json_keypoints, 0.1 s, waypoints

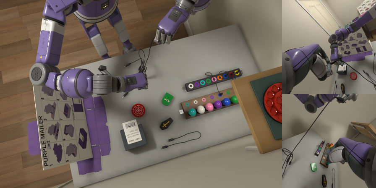R 511 -99 296, 17 24 -96, 29 91 28, 0, tips 35 65 102, 20 42 64, 5 40 64, -10 38 59. L 459 29 468, 22 -28 -94, -19 93 -32, 0, tips 18 -36 106, 19 -56 108, 7 -45 63, -10 -43 56. Base. Camera 711 -257 1181, -19 14 -97, 58 81 1
{"right": {"points": [490.5, -127.1, 410.6, 508.0, -107.8, 293.1, 513.9, -89.5, 298.7], "thumb": [34.5, 65.2, 101.9], "index": [20.2, 41.6, 63.8], "middle": [5.4, 40.5, 64.2], "ring": [-10.4, 38.3, 59.1]}, "left": {"points": [432.5, 62.7, 580.0, 457.0, 38.7, 464.5, 460.7, 20.1, 470.9], "thumb": [17.7, -36.0, 106.4], "index": [18.6, -56.0, 108.2], "middle": [6.8, -44.7, 63.2], "ring": [-9.8, -43.3, 55.8]}, "base": [0.0, 0.0, 0.000]}

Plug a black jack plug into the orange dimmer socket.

{"right": {"points": [491.3, -128.2, 410.5, 508.1, -108.0, 292.9, 513.9, -89.7, 298.6], "thumb": [35.0, 65.4, 101.6], "index": [20.1, 41.4, 64.0], "middle": [5.3, 40.5, 64.1], "ring": [-10.2, 38.4, 59.5]}, "left": {"points": [433.2, 71.8, 583.1, 457.4, 48.6, 467.4, 461.4, 29.1, 474.0], "thumb": [17.7, -44.0, 103.4], "index": [20.5, -45.0, 100.2], "ring": [-9.9, -43.4, 55.7]}, "base": [-0.3, -0.4, 0.000]}
